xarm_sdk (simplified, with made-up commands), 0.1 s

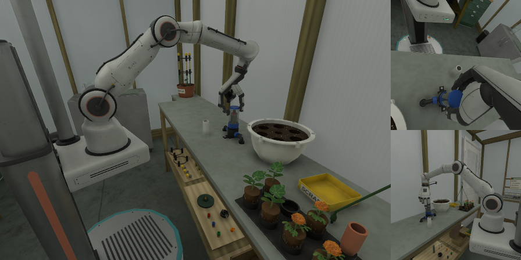R 676 -147 158, 16 -28 -95, -47 82 -33, 50, tips 22 32 177, 34 103 178, 9 103 178, -14 61 79, -31 60 72. Base. Camera -79 -722 455, 59 70 -41, 76 -65 -2
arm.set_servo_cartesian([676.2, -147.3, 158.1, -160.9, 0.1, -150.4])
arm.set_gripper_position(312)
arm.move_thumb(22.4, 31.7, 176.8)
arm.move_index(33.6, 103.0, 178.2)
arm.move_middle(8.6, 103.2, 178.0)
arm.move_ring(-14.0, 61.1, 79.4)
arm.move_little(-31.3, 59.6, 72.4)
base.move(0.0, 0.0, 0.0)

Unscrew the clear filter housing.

arm.set_servo_cartesian([676.0, -146.9, 160.7, -160.5, -0.1, -151.6])
arm.set_gripper_position(222)
arm.move_thumb(22.0, 42.2, 174.8)
arm.move_index(33.1, 97.0, 177.2)
arm.move_middle(8.6, 97.7, 176.5)
arm.move_ring(-14.2, 61.5, 79.0)
arm.move_little(-30.8, 59.5, 72.4)
base.move(-0.1, 0.2, 0.0)
